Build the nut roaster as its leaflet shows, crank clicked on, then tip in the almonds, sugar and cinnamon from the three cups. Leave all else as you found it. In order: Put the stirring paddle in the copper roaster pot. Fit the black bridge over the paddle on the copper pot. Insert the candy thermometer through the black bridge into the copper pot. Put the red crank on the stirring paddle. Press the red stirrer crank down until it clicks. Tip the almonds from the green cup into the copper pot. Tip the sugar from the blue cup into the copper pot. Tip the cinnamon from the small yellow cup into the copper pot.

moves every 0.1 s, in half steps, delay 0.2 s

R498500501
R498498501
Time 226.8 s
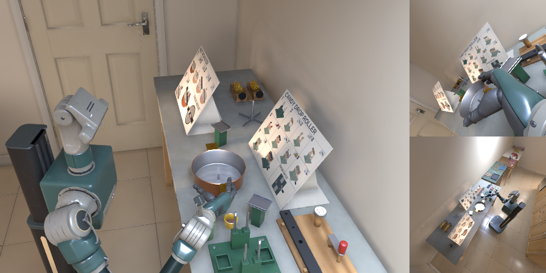C535 R506718495477508597597501523096t515488623i521606624m504606625r487607622l472604602e443774411

R498492501e500492500
R498482504e500482500
R498472504e500472500
R497466502e500464500
R498458501e500458500
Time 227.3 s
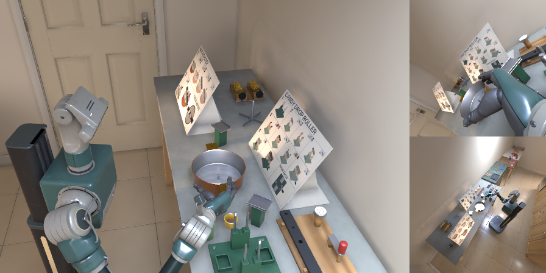C535 R506716495477508597597501523096t515488623i521606624m504606625r487607622l472604602e443771411

R498450501e503454500
R500444503e507450499
R497446502e506450498
R497452502e502454499
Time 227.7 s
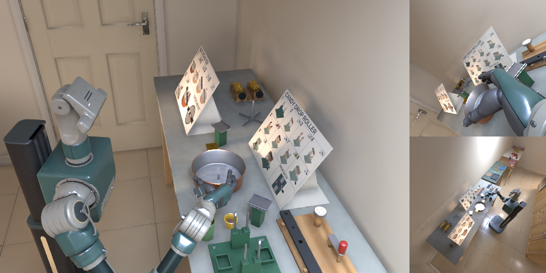C535 R506707494477508597597501523096t515488623i521606624m504606625r487607622l472604602e444762411

R497456502e500456500
R500456503e500456500
R500454503e500454500
R497454502e500454500
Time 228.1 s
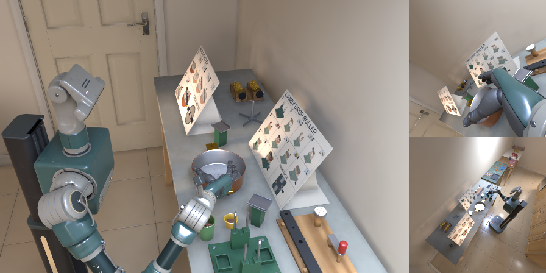C535 R506697495477508597597501523096t515488623i521606624m504606625r487607622l472604602e444753411

R497456502e499456498
R497458502e499458498
R498458501e500458500
R498458501e498458501
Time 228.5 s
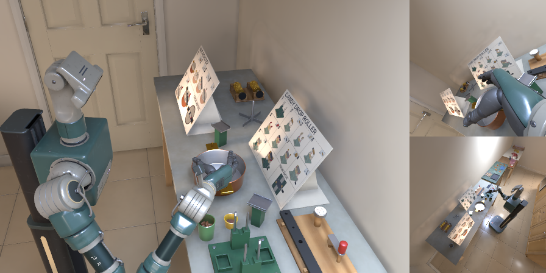C535 R506688495477508597597501523096t515488623i521606624m504606625r487607622l472604602e444744410

R498456504e500456500
R498456504e500456500
R497456502e499456498
R498456501e500456500
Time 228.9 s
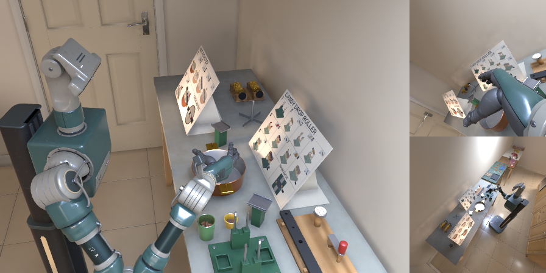C535 R506679495477508597597501523096t515488623i521606624m504606625r487607622l472604602e444735411

R497456502e500456500
R498454504e502456499
R498456504e500456500
R498456501e499456498
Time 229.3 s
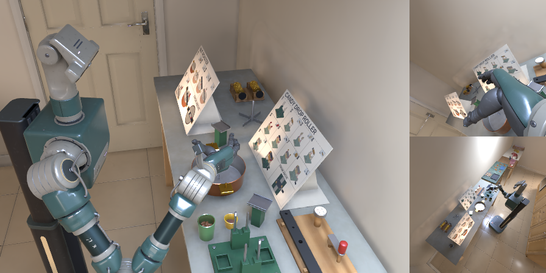C535 R506670494477508597597501523096t515488623i521606624m504606625r487607622l472604602e444726411

R498458501e497456500
R497454502e500454500
R498452504e502454499
R498454504e502454499
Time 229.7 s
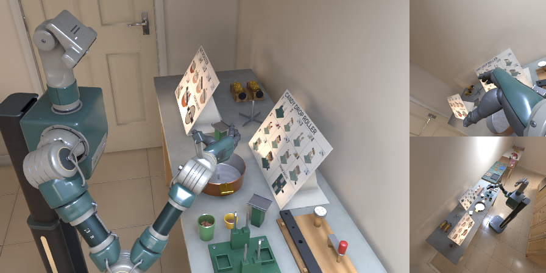C535 R506662494477508597597501523096t515488623i521606624m504606625r487607622l472604602e444717411

R497458502e499456498
R497458502e497458500
R497456502e500456500
R498456504e500456500
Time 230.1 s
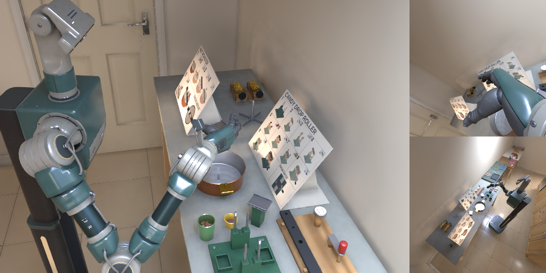C535 R506653495477508597597501523096t515488623i521606624m504606625r487607622l472604602e444708410

R498462504e494458499
R498472501e492464499
R498482501e493478501
hold
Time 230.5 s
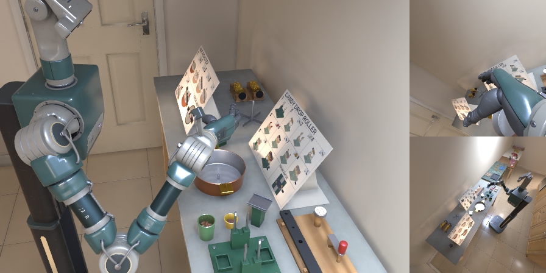C535 R506644495477508597597501523096t515488623i521606624m504606625r487607622l472604602e443700411

R498496504
hold
hold
hold
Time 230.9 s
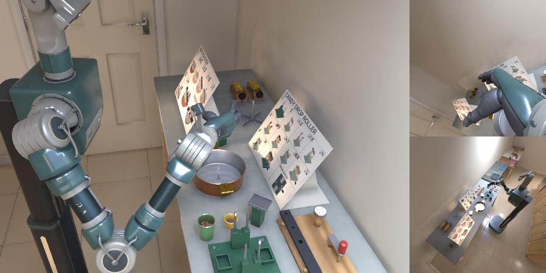C535 R506643494477508597597501523096t515488623i521606624m504606625r487607622l472604602e443699411

hold
Rr500497501
Ri501500500m501500500r500476499l501488505
Ri502500500m502500500r501442481l504457504
Rr502439455l507437481
Ri502500500r503460449l506449456
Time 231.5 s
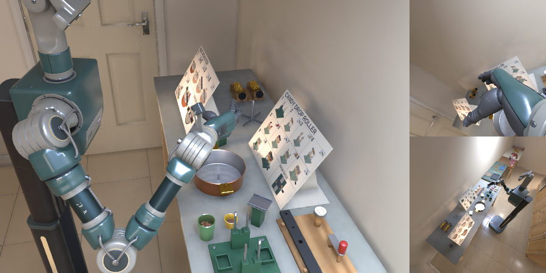C535 R506643495477508597597501523096t515488623i522605624m504606625r487592622l472598605e443699411

Rl503476456
Rl501498474
Rl500500494
Rr500501496l500501497 B501501501
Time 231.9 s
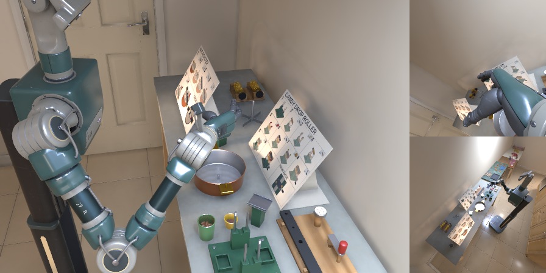C535 R506643495477508597597501523096t515488623i524605624m506606625r490540571l479538565e443699411

Rl500500498 B504506507
Rr500500498 B509514516
Rr500500499 B515524528
B520533539
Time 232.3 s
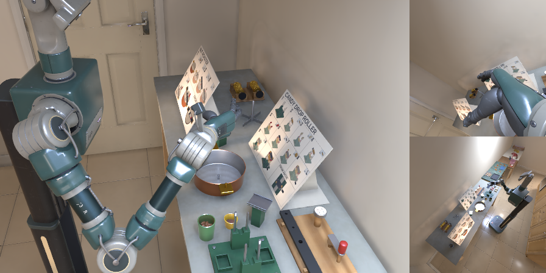C535 R506643496476508597597500524096t515488623i524605624m506606625r490540566l478539560e446699414

B525542549
B528549556
B531555562
B533559567
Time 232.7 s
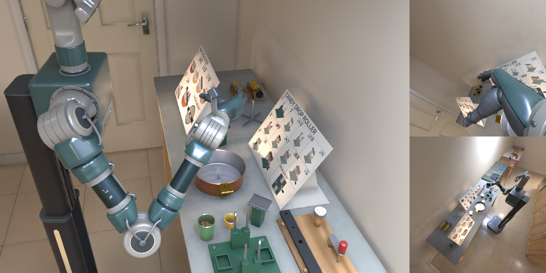C535 R514643523465508593594501535096t515488623i524605624m506606625r490540566l479539560e465699436

B535562571
B536564573
B536564572
B534562570
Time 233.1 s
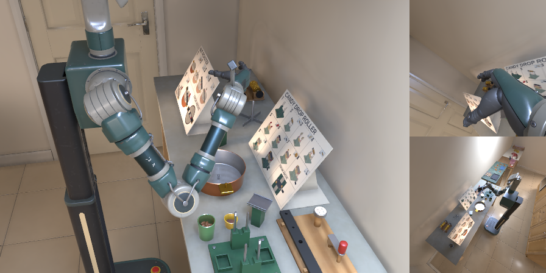C535 R519643568448508585585501552096t515488623i524605624m506606625r490540566l479539560e487699475

B532558567
B530553562
R495498497 B528547555
B524540547
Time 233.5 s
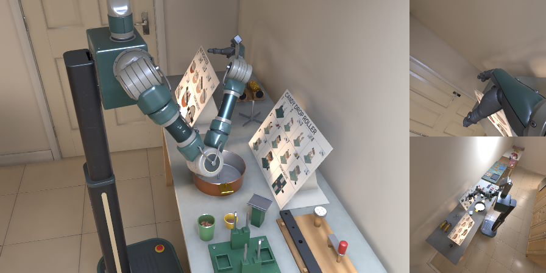C535 R514643615432508573573501568096t515488623i524605624m506606625r490540566l479539560e501699515

B520532538
B514524527
B509514516
hold
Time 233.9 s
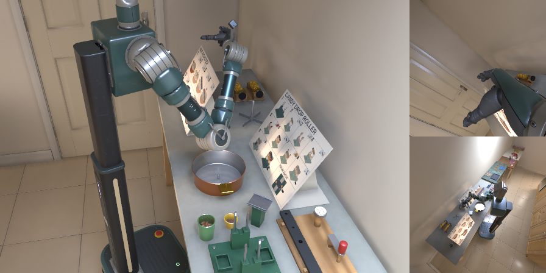C535 R507643645424508564564501577096t515488623i524605624m506606625r490540566l479539560e506699541

hold
hold
hold
hold
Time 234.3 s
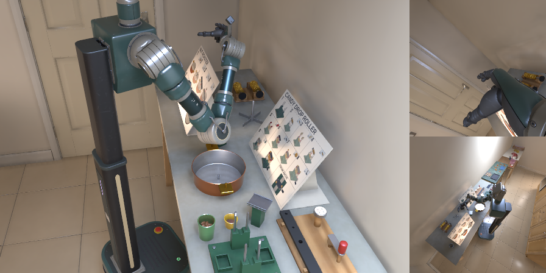C535 R505643648422508563563501578096t515488623i524605624m506606625r490540566l479539560e507699543

hold
hold
hold
hold
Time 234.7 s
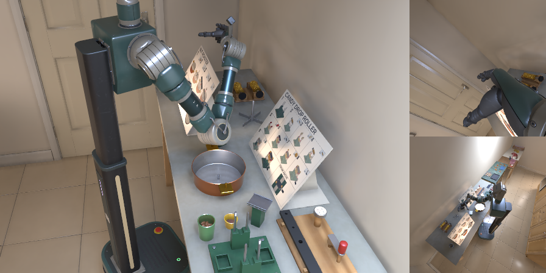C535 R505643648422508563563501578096t515488623i524605624m506606625r490540566l479539560e507699543

hold
R497496502501500504500
R497488505504498515500
R496476508508498527500e495502507
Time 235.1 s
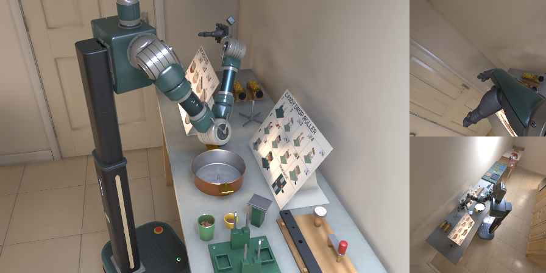C535 R505643648422508563563501578096t515488623i524605624m506606625r490540566l479539560e507699543

R499464511511496540500e495502507
R504454512516496552500e492504512
R513446510518494567500e485510517
R523442510521490581500e481512521
